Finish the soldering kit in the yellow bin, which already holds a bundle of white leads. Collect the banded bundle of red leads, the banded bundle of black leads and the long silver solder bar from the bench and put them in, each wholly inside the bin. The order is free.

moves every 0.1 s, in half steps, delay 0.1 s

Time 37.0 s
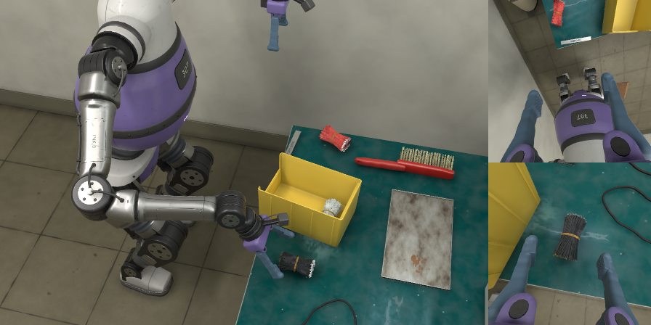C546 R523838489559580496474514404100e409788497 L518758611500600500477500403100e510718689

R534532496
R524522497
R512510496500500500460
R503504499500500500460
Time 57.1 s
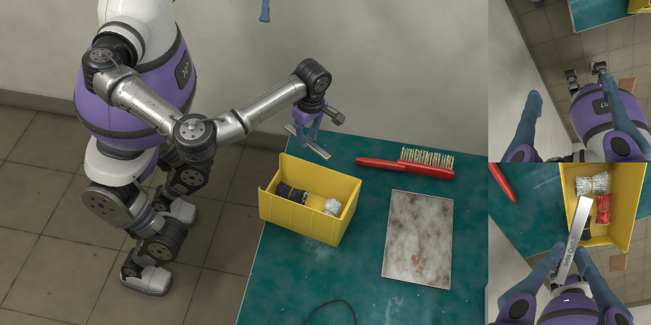C546 R537802554499600499427499432017e469761517 L513758643500600500477500403100e509720721

R509534451500466500500
R509548451501464498500
R508554455501466498500
R507542468498476499500
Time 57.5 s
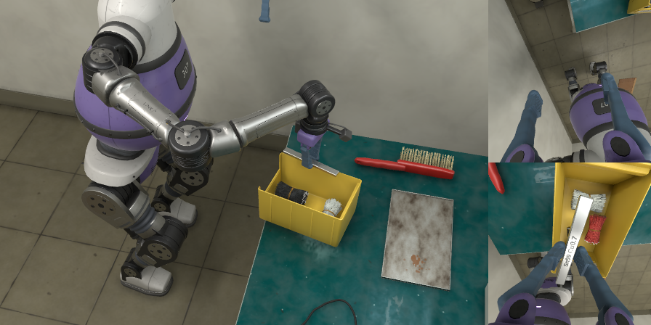C546 R539811543499600500448500415017e466763514 L513758643500600500477500403100e509720721

R504524483498486499500
R502510494
R499502497500498500500
R500500500
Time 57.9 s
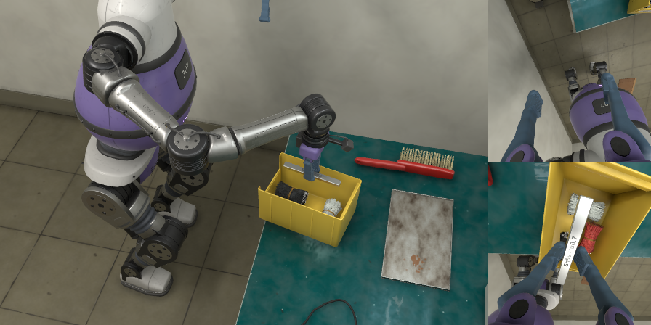C546 R540816540500600499456499410017e465765513 L513758643500600500477500403100e509720721

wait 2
R500498500
R500502500
R501526503
R502554504
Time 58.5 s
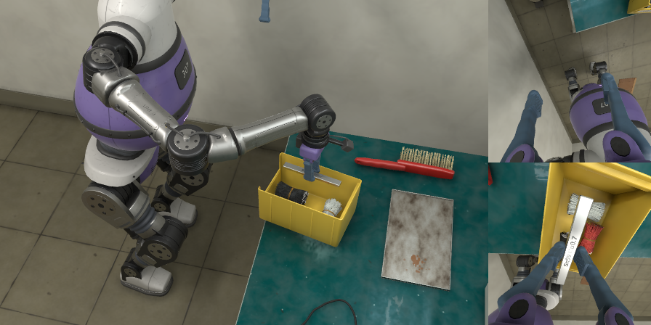C546 R540816540500600500456500410017e465766513 L513758643500600500477500403100e509720721

R502570504501498498500
R502572504
R501558503
R500538500500500500515
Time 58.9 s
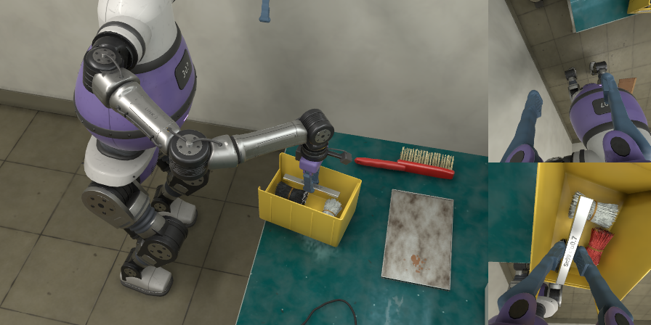C546 R541830541500600500457500410017e465772515 L513758643500600500477500403100e509720721

R500518500
hold
hold
hold
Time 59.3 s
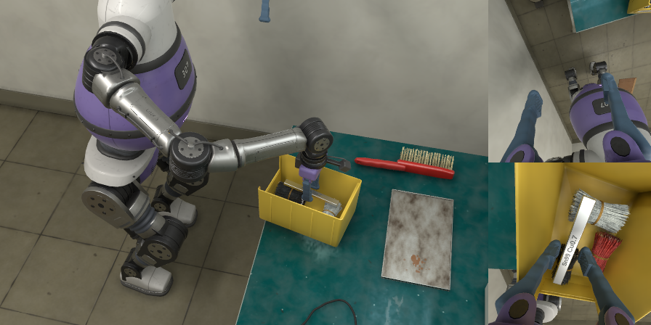C546 R541836541500600500457500410032e465774515 L513758643500600500477500403100e509720721

hold
R492474502
R482446505
R475426505
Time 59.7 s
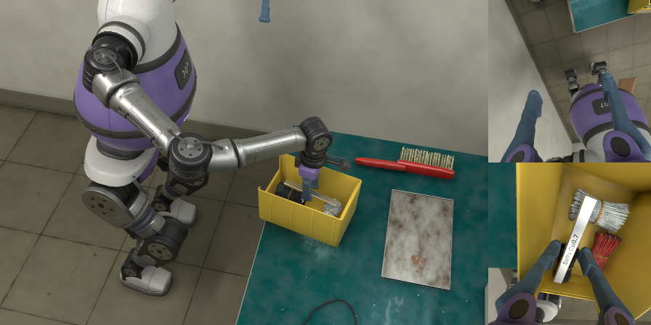C546 R540834541500600500457500410032e464773515 L513758643500600500477500403100e509720721

R472418506499500502538
R472414506
R471414507
R471416507502500501500
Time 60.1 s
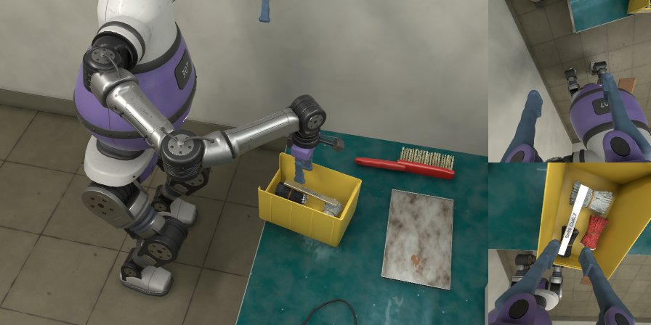C546 R534816542500600500457500410044e461766510 L513758643500600500477500403100e509720721

R474422507
R478436505
R483452503
R492472502
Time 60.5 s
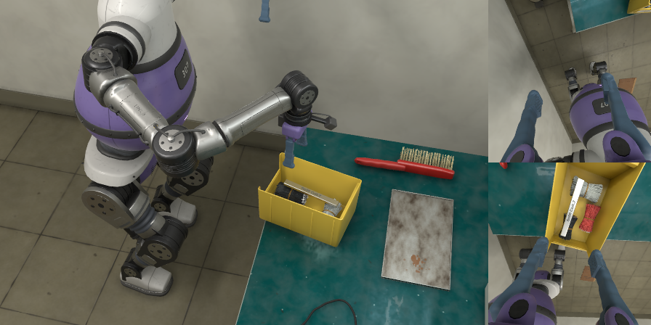C546 R528799544500600500457500410070e459760507 L513758643500600500477500403100e509720721

R497492501
hold
hold
hold
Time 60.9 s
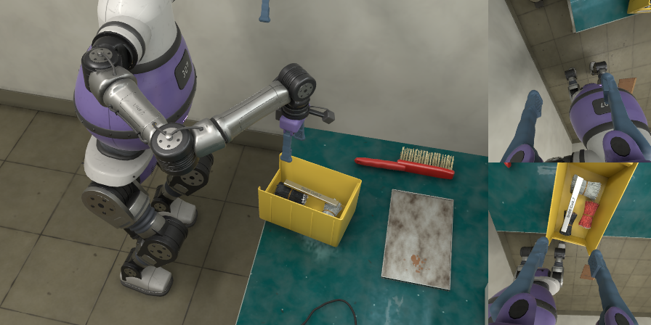C546 R527796544500600500457500410070e458758507 L513758643500600500477500403100e509720721

hold
hold
hold
hold
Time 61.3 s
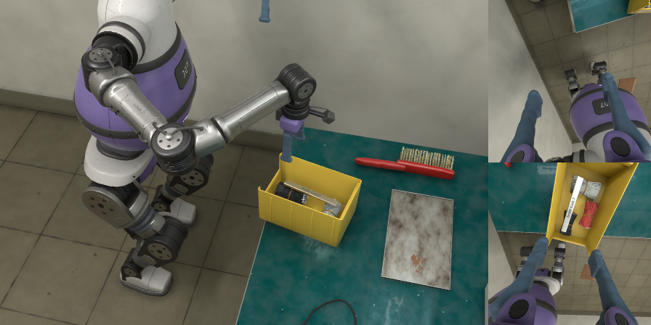C546 R527796544500600500457500410070e458758507 L513758643500600500477500403100e509720721

hold
hold
hold
hold
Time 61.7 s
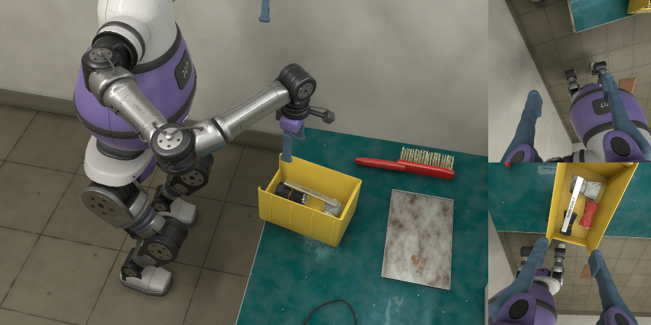C546 R527796544500600500457500410070e458758507 L513758643500600500477500403100e509720721

done
